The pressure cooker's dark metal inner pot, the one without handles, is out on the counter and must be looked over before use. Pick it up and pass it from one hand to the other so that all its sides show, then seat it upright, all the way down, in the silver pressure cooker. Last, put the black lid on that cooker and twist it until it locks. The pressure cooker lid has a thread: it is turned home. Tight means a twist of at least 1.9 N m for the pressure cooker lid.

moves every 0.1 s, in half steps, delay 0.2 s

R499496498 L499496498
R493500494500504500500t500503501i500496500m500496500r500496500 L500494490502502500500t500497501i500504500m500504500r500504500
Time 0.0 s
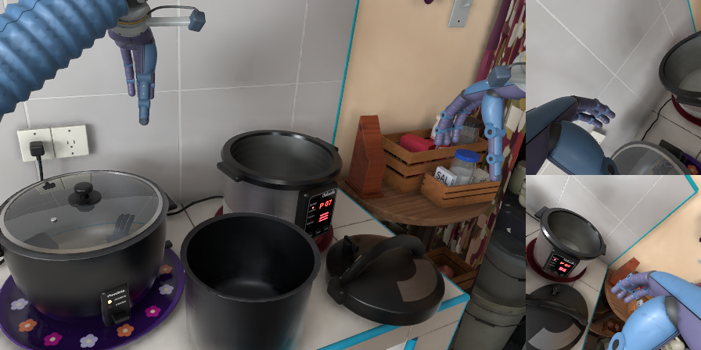C528 R590567406500600500480500598116t515473639i523611642m506611642r489611637e701570354 L453562424500600500521500402116t515527639i523389642m506389642r490388637e394574317

R485504492502512499500t500506502i500493500m500493500r500493500 L501492480504504499500t500494502i500507500m500507500r500507500
R476510488502520499500t500509502i500490500m500490500r500490500 L502490467507506498500t500491502i500510500m500510500r500510500
R465514483502530499500t500510501i500490500m500490500r500490500 L502486455511510498500t500490501i500510500m500510500r500510500
R457518482503536497500t500509503i500490500m500490500r500490500 L501482443513514499500t500492503i500510500m500510500r500510500
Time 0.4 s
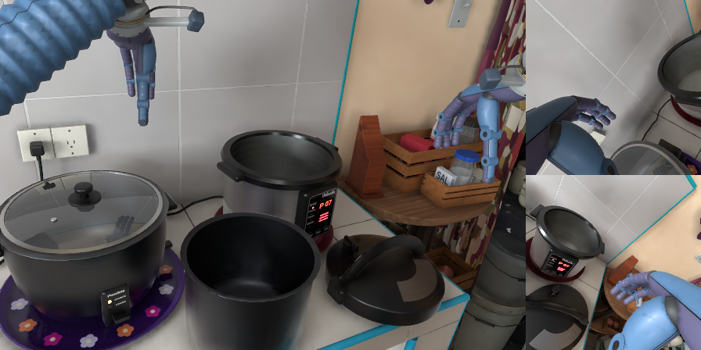C528 R588568405500600501485500599112t515478640i523605642m506605642r489606637e700569355 L454561421500600502519502402112t515522640i523395642m506395642r490394637e393574316

R453520481503536497500t500509501i500490500m500490500r500490500e452454513 L502480433515516497500t500491501i500510500m500510500r500510500
R453520481503538497500t500511500i500490500m500489500r500490500e451438499 L503480427515516497500t500489500i500510500m500511500r500511500
R455520481505538497500t500512500i500490500m500489500r500489500e446430493 L505478425517516498500t500492499i500511500m500511500r500511500e464520446
R455520481505538497500t500504500i500490500m500489500r500489500e441426490 L507478426517518498500i500511500m500511500r500510500e465522447
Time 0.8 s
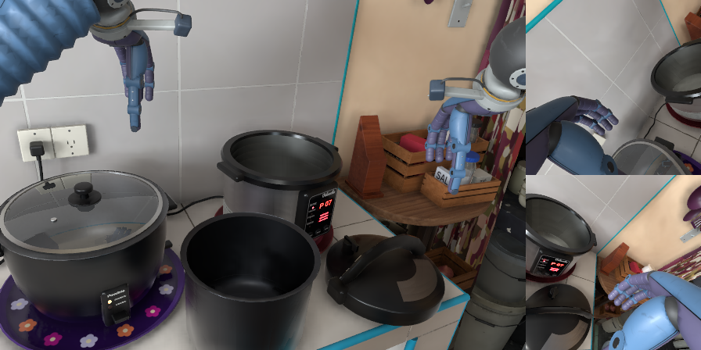C528 R579572402502600502512498599085t515491643i523591642m506592642r490592637e693562358 L454558410502599512509512401086t515509643i523409642m506408642r490408637e387578308

R457520482503538497500t500503500i500489500m500490500r500489500e435436497 L507478426515518497500t499496500i500511500m500510500r500510500e467524449
R457522482503538497500i500495500m500495500r500495500e429438495 L507482428515518495500t500494498i500505500m500505500r500505500e471528450
R458522486503538497500t500506499i500495500m500495500r500495500e425434488 L507480430517518496500t500492499i500503500m500503500r500504500e471528450
R457520483503538497500t500506501i500497500e423442496 L507478428517518498500t500494501e475526451
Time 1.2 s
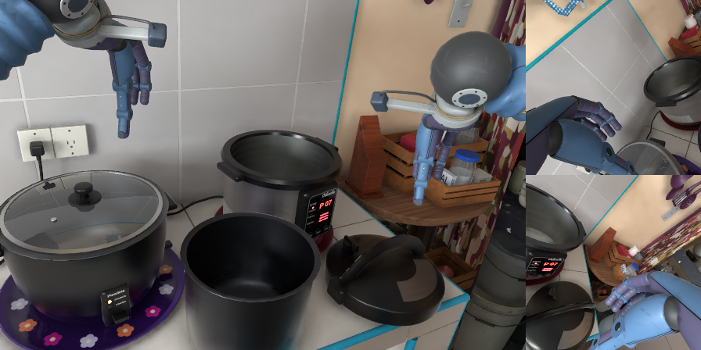C528 R570578398505600503539495592066t515497643i523578642m506578642r490578637e680546355 L456554395506597524496524403066t515504643i523423642m506422642r490422637e379582296

R458520480505538497500t500505501i500497500e419452501 L507476426515516497500t500495501r500501500e477524451
R459522482505536497500t500505501e417444486 L509478428515518497500t500495501e477526449
R461522484503538497500t500504500e413448485 L509480428515518497500t500497501i500502500m500501500
R459520482502538499500t500504500e413460496 L509478428517518498500t500488502i499508499m500504499
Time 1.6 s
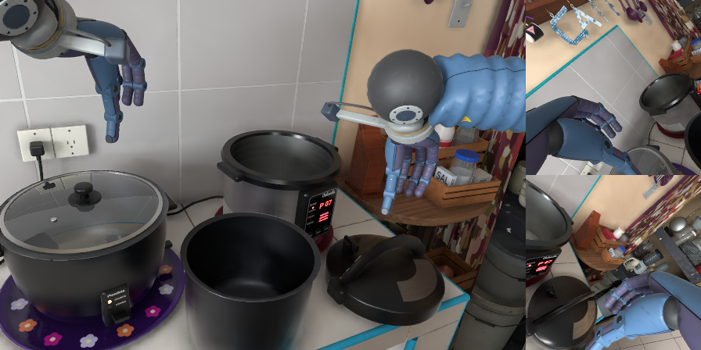C528 R560583395509600504564491577055t515504644i523574642m506574642r490575637e664533353 L457550380511593535485537408057t515496644i523424642m506424642r490424637e373587284

R459522484502538499500i500498500m500498500e407456486 L509480428517518498500t500499500i500499500m500501500
R459520484503538497500t500510502i500493499m500496499e405454477 L508480430515518497500t500494500i500502499m500502499
R459520482503538497500t499500500i500501500m500501500e406470490 L507480430515516497500t500505499i501496501m500498501
R459522484503536497500i500503500m500502500e413484504 L507480436515514497500t500503499
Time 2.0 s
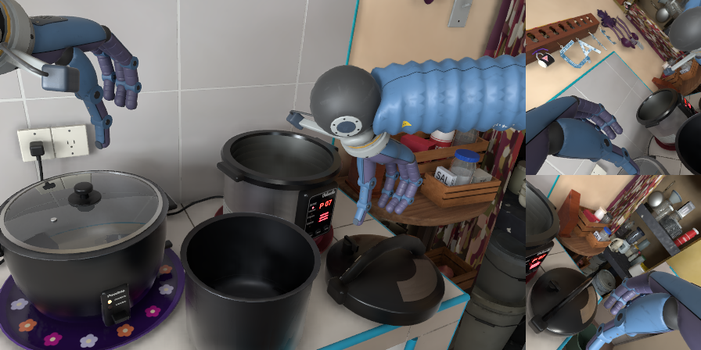C528 R551588392512599503583488555049t515509644i523572642m506573642r490575637e646522349 L458546365518588545473548417048t515490645i523427642m506426642r490424637e369592272

R458520486504536499500e416490507 L509482447513514497500
R461522484504538499500e416494507 L508486459509512498500i500499500m500499500
R461522484502538499500e417498505 L505490468506508499500
R461520484503538497500e418498501 L505492481
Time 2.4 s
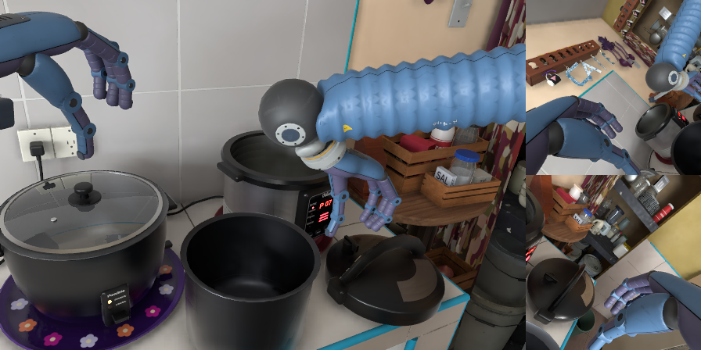C528 R541593389515599502594485529050t515509644i523574642m506574642r490575637e628517347 L459542353524582552466557425052t515492644i523425643m506425643r490424637e366597262

R461520482503536497500e420498499 L504496491500502498500
R468516486502530499500e434500499
R478510491502520500500e451502501 L502496499500500500500
R489506493500512500500 L504496499
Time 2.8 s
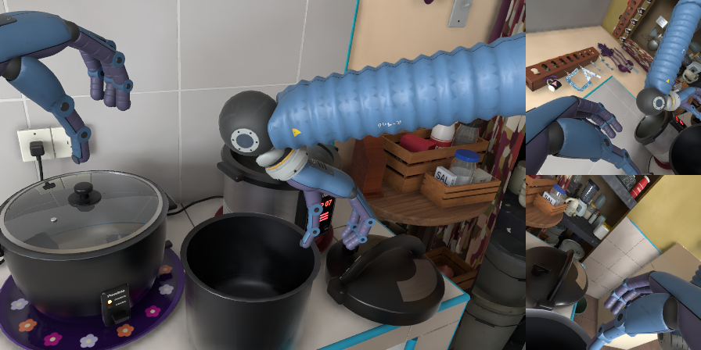C528 R532598385517598500598483502050t515509644i523574642m506574642r490575637e612516347 L460541350526581553464559428053t515492644i523424643m506424642r490424637e366599259

hold
hold
hold
hold
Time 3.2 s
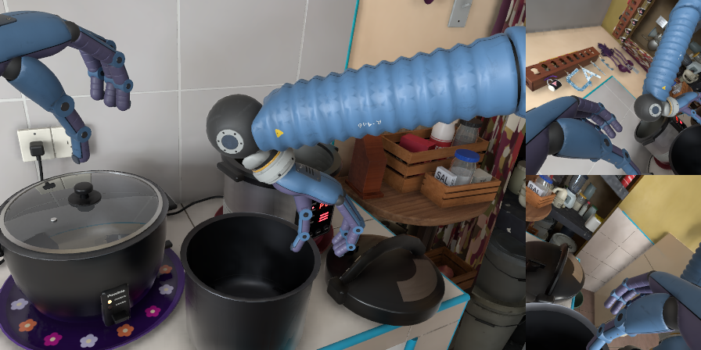C528 R529600384518598499598482494050t515509644i523574642m506574642r490575637e606516346 L460541350526581553464559427053t515492644i523424643m506424642r490424637e366599259

hold
L503496497
R505494497 L505492495
hold
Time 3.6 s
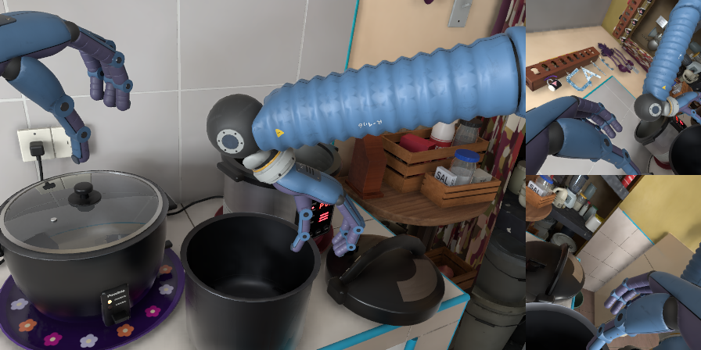C528 R529600384518598499598482495050t515509644i523574642m506574642r490575637e606516346 L460541350526581553464559427053t515492644i523424643m506424642r490424637e366599259

hold
L504496499
hold
R503500497t500501500i500499500m500499500r500499500
R505516497t500505500i500495500m500495500r500495500
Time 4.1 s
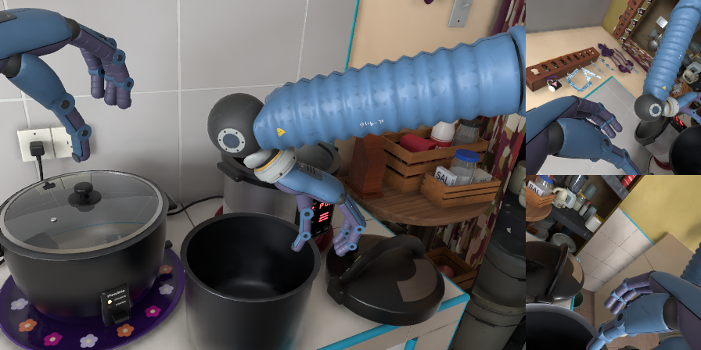C528 R530599384518598499598482495050t515509644i523574642m506574642r490575637e607516346 L460541350526581553464559427053t515492644i523424643m506424642r490424637e366598259

R504534499
R502548500t500505500i500495500m500495500r500495500e479516518
R502554500t500505500i500495500m500495500r500495500e475516517
R502550499t500505500i500495500m500495500r500495500
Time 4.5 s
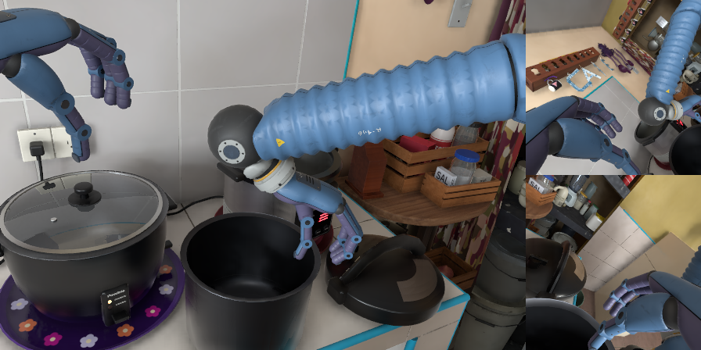C528 R530605384518598499598482495040t515514644i523569642m506569642r490570637e606517348 L460541350526581553464559427053t515492644i523424643m506424642r490424637e366598260

R503540497t500505500i500495500m500495500r500495500
R503524497t500505500i500495500m500495500r500495500
Rt500505500i500495500m500495500r500495500
Rt500505500i500495500m500495500r500495500
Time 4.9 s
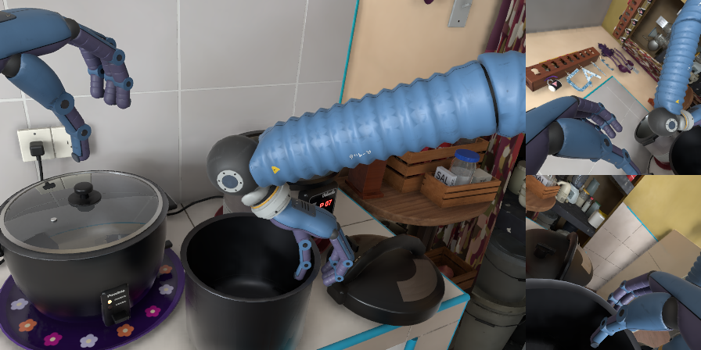C528 R530615384518598499598482495027t515521644i523563642m506563642r490564637e604519351 L460541350526581553464559427053t515492644i523424643m506424642r490424637e366598260

Rt500505500i500495500m500495500r500495500
Rt500505500i500495500m500495500r500495500
Rt500499500i500495500m500495500r500495500
Ri500495500m500495500r500495500
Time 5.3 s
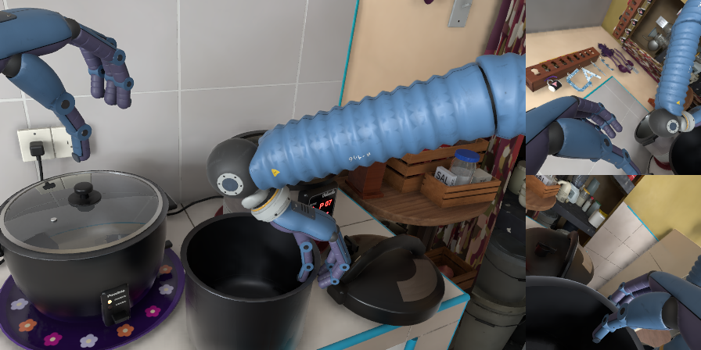C528 R530616384518598499598482495015t515526644i523556642m506556642r490557638e604520352 L460541350526581553464559427053t515492644i523424643m506424642r490424637e366598260

Rt500498500i500495500m500495500r500495500
Ri500495500m500495500r500495500
Ri500500499m500495500r500495500
Rt500504500i499497498m500500499r500495500
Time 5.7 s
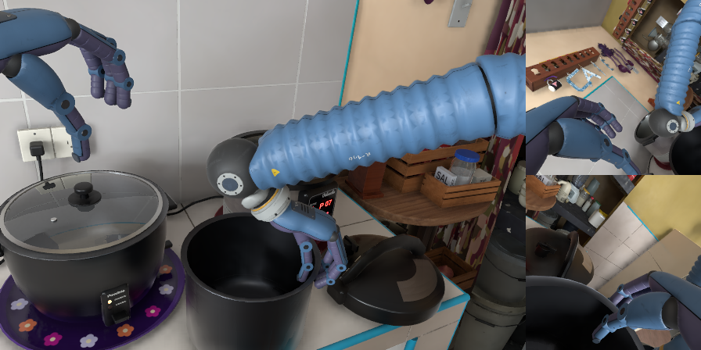C528 R530616384518598499598482495010t515525644i523551643m506550642r490550638e604520352 L460541350526581553464559427053t515492644i523424643m506424642r490424637e366598260

Rt501517500i498491496m500498498
Rt502527497i497486494m500495496
Rt502530496i496483492m500493496r500495497
Rt501528495i496482491m500492496r500493497
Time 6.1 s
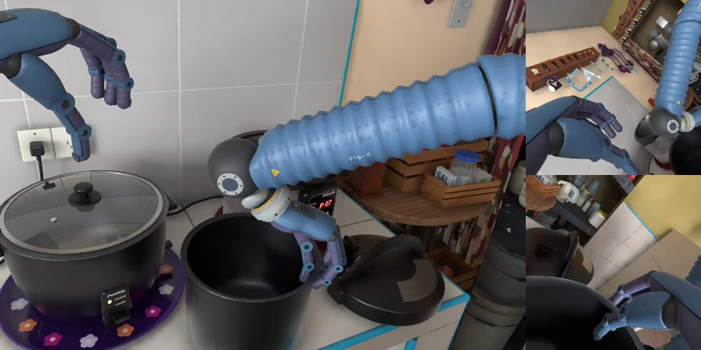C528 R530616384518598499598482495003t515531645i523549642m506548641r490545638e604520352 L460541350526581553464559427053t515492644i523424643m506424642r490424637e366598260

Rt502531494i496479490m499489495r501493496
R504494499t503538491i495475487m499488494r501493496
R503480505501494502500t503541490i495474486m499488494r501493496
R504462511501486502500r500494497
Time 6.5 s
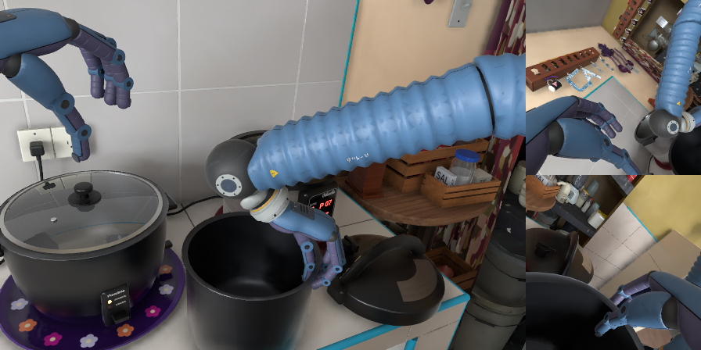C528 R530616384519598499598481495000t515534645i522549642m506547641r490544637e603520352 L460541350526581553464559427053t515492644i523424643m506424642r490424637e366598260

R502440517499478504500e514492491
R503424523499472504500e521490491
R500420527501466504500e524492493
R497428528501464504500i495473484m499488493r501494497e523496497
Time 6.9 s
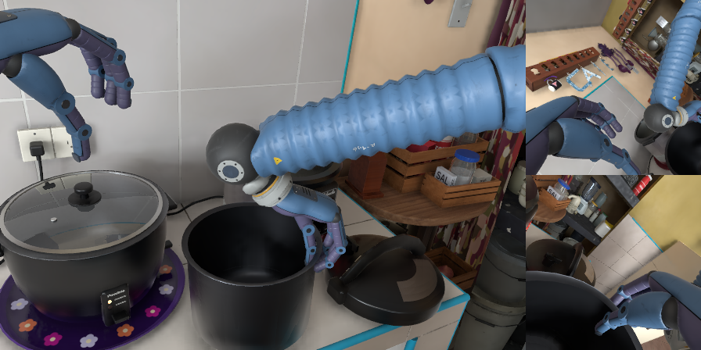C528 R530607388519598501598481507000t515535645i522550643m506547641r489543637e605519350 L460541350526581553464559427053t515492644i523424643m506424642r490424637e366598260

R497436530501464504500e520500501
R495438530501464504500e522502503
R491440529501462504500e520502503
R490444526501462504500e518502502
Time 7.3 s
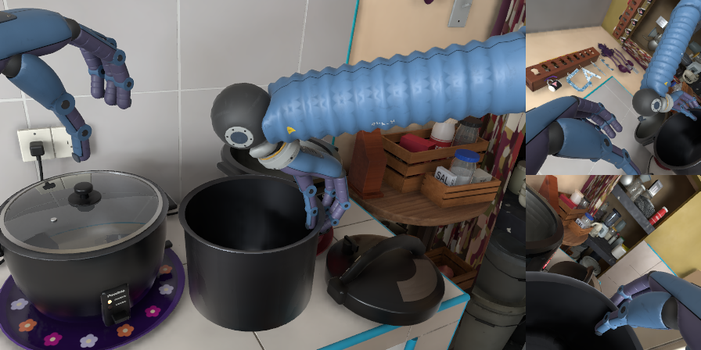C528 R529593395518598505593481533000t515535645i522550643m505547641r489543637e611517349 L460541350526581553464559427053t515492644i523424643m506424642r490424637e366598260

R490448524501464504500e518502504
R487450521501464504500e515504506
R484450523501464504500t501540489r501494498e515506508
R484452523499464504500e514508510
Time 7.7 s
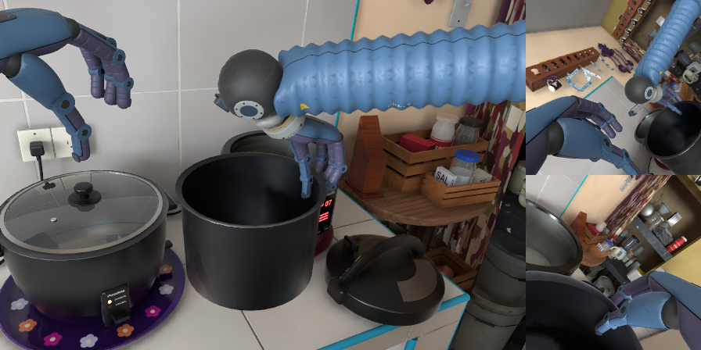C528 R526583401516598510580481557000t515535645i522550643m505546641r489543637e616517348 L460541350526581553464559427053t515492644i523424643m506424642r490424637e366598260

R484452523499464504500e514506510
R481452520499462504500e514508510
R479452518499462504500e514510511
R478454515499464504500e513512513
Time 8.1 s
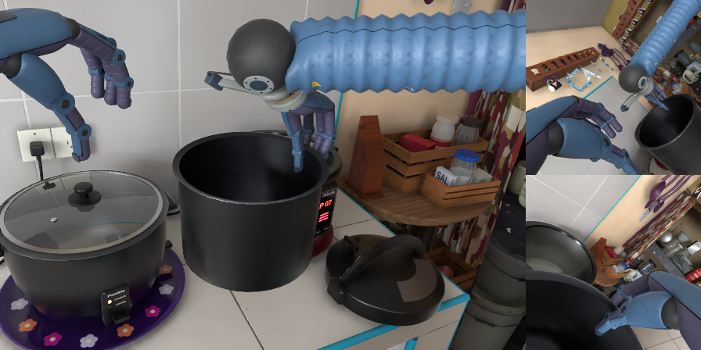C528 R521573407513598514562481576000t515535645i522550643m505546641r489543638e620517349 L460541350526581553464559427053t515492644i523424643m506424642r490424637e366598260

R476454513499464504500e511510515
R477456511497464503500m500489494r501495498e510512517 L507498498
R475458510497464503500e508514518 L518498504502504499500
R475460510497464503500e507516520 L532498514505510497500
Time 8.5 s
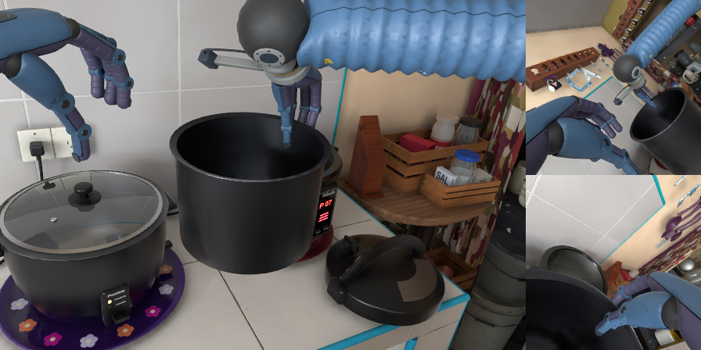C528 R515564411509598517538481590000t515535645i522550643m505546641r489543638e623519350 L460541350526581553464559427053t515492644i523424643m506424642r490424637e366598260

R477458511497464503500e506516520 L546496521505514497500
R477460511497466503500e504516519 L556498526507516498500
R482468506497474503500e498514518 L559498527507516496500
R489476504497482503500e496512516 L556498524507516496500
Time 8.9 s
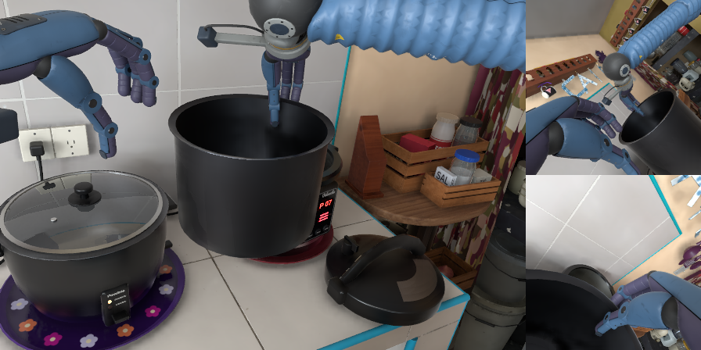C528 R509557414504598519513481597000t515535645i522550642m505546641r490543638e626521353 L467541353532579553460562432053t515492644i523424643m506424642r490424637e366598263

R496484499 L549498520507514496500
L539498516505512495500
L525496508
R503494497496500501500
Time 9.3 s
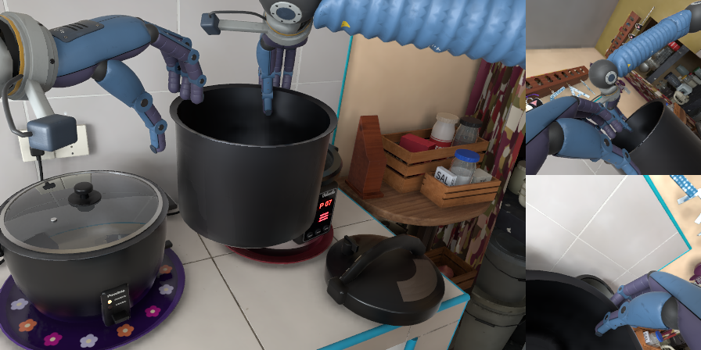C528 R506554415501598519502481598000t515535645i522550642m505546641r490543638e627522354 L479541359540575553455566440053t515492644i523424643m506424642r490424637e368597271

L505496497
hold
R503492497495500503500
hold
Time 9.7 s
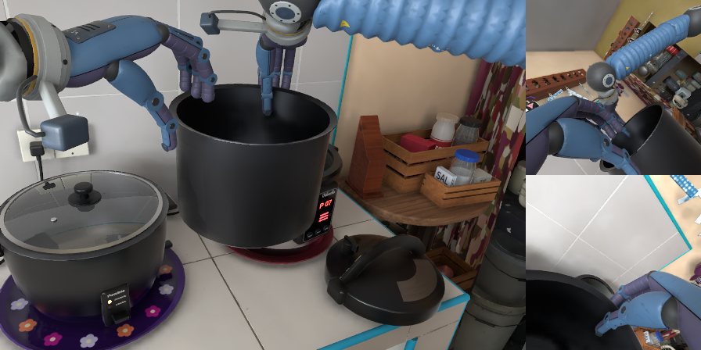C528 R506554415501598519502481598000t515535645i522550642m505546641r490543638e627522355 L480541360541574553454567441053t515492644i523424643m506424642r490424637e368597273

Rm500490495 L503504503502502500500t500497501i500504500m500504500r500503500
R504494499496500501500 L505518514t500495501i500506500m500505500r500505500
L507532522502500500500i500506500m500505500r500505500
L512538526t500497500i500506500m500505500r500505500
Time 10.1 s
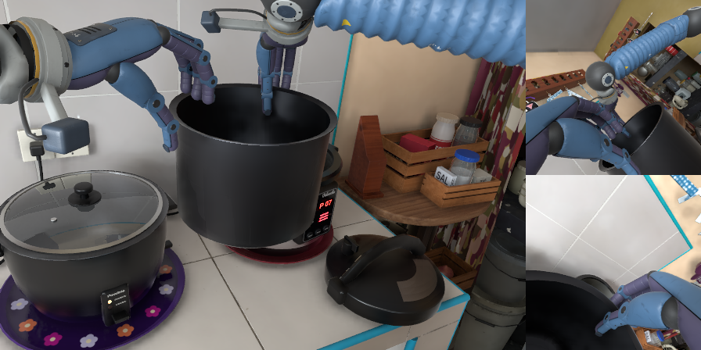C528 R506554415500598518502482598000t515535645i522550643m505547642r490543638e627522355 L481542361542574553454567442049t515491644i523427643m506426642r490425637e368598274

L517540525502500499500t500497500i500506500m500505500r500505500
L518534519t500497500i500506500m500505500r500505500e497514495
L516524512502500500500t500497500i500506500m500505500r500505500
L509508504t500496500i500506500m500505500r500505500
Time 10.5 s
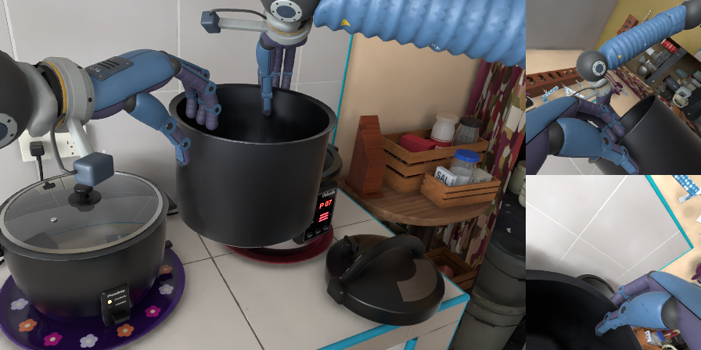C528 R506554415500598518502482598000t515535645i522550642m505546642r490543638e627523355 L483551366542573554454568443037t515486645i523435643m506433642r490432637e367601274

Lt500496500i500506500m500505500r500505500
R503494497 Lt500496500i500506500m500505500r500505500
Rt501540489i495473485r500495497 Lt500496500i500506500m500505500r500505500
Lt500496500i500506500m500505500r500505500
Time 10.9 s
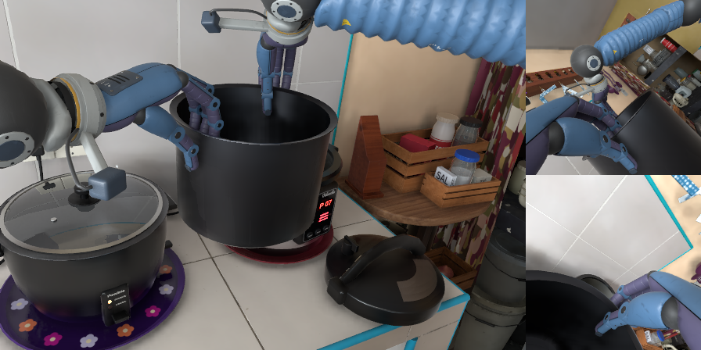C528 R506554415500598518502482598000t515535645i522550642m505547642r490543638e627522355 L484553368542573554454569443025t515481645i523443643m506440642r490439637e367602274

Lt500496500i500506500m500506500r500505500
Lt500496500i500506500m500506500r500505500
Lt500496499i500502499m500506499r500505500
Lt500496499m500506499r500499500
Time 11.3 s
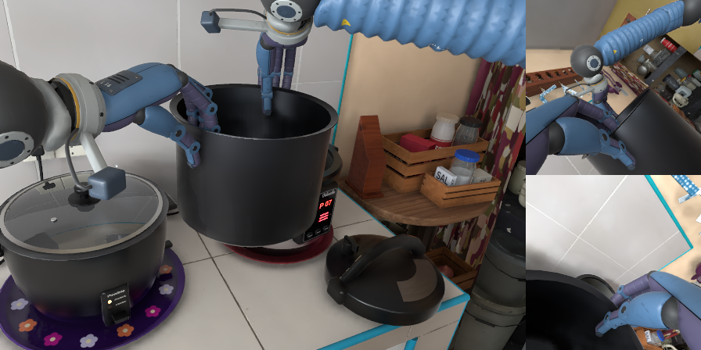C528 R506554415500598518502482598000t514534645i522550643m505547642r489543638e627522355 L484553368542573554454569443013t515476645i524450643m506447643r490445638e367602274

Lt500501500m500505500
Lt500487500i498509497m500503498r500504498
Lt501469497i496518492m500507495r500505498
Lt503452490i494524487m499511492r500506497
Li494522488r500506498
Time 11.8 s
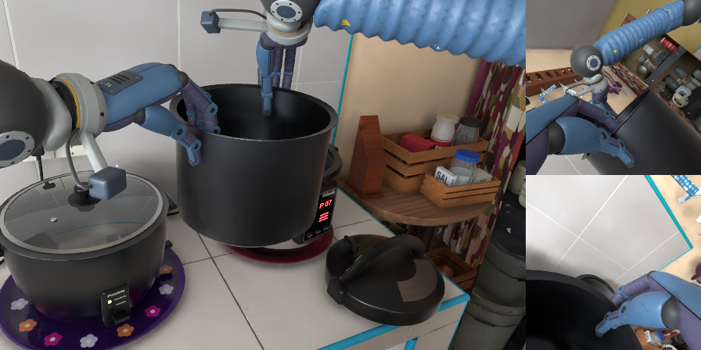C528 R506554415500598518502482598000t514534645i522550643m505546642r489543638e627522355 L484553368542573554454568443007t515474644i523452642m506452643r490446638e367602274

Lt505453490i493523488m499513493
Lt506455491i494524487r501506497
Li495524487r501507497
hold
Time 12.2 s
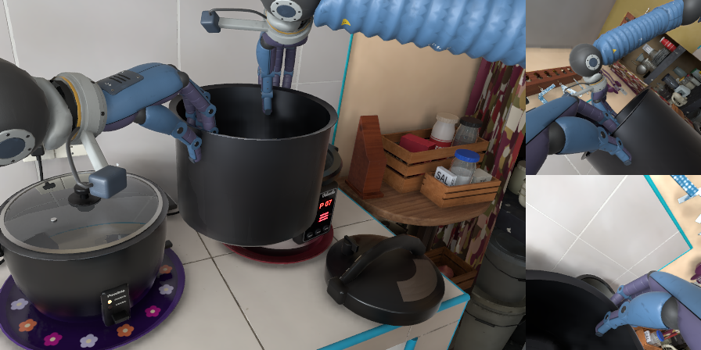C528 R506553415501598518502482598000t514534645i522550643m505547642r489543638e627522355 L484553368542574553454568443002t513470644i522453642m505452642r489447638e367602274

R504498499500500500500t500523496i497484492m500495497r501497499
R504496499t500502500i500498500m500499500r500499500
R504494499t500499500i500501500m500501500r500501500
R504494501
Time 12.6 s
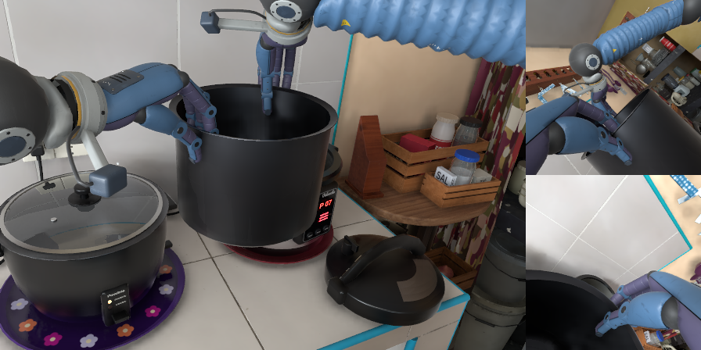C528 R506554415501598519502481598000t514534645i522550643m505547642r489543638e627522354 L484554368541574553454567442002t514470644i523454642m504452642r490447638e367601274

R504494501t500501500i500501500m500501500r500501500
R504494501i500501500m500501500r500502500
R504492501t499499501i500505500m500504500r500505500
R504492501t499493500i500509499m500511500r500510499
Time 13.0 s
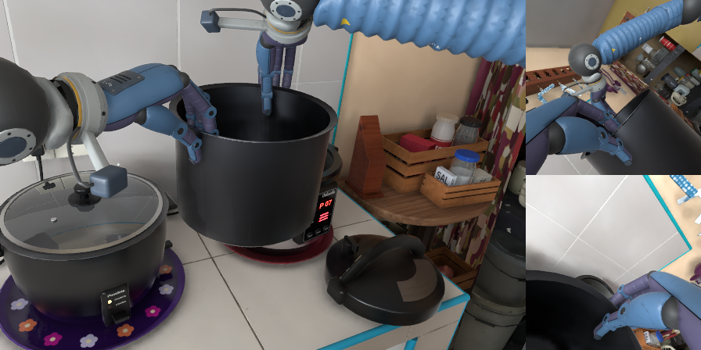C528 R506553415501598518502482598005t515530645i522551643m505548642r489544638e627522355 L484554368541574553454567442002t513470644i523454642m504452642r490447638e367601275

R504484501t500487499i500511499m501514500r500513499 Lt507454490
R502468500t500483498i500511500m501514500r500516500
R506446499t500484498i501510500m501512500r501512500
R513424499i501510500m500511500r500513500
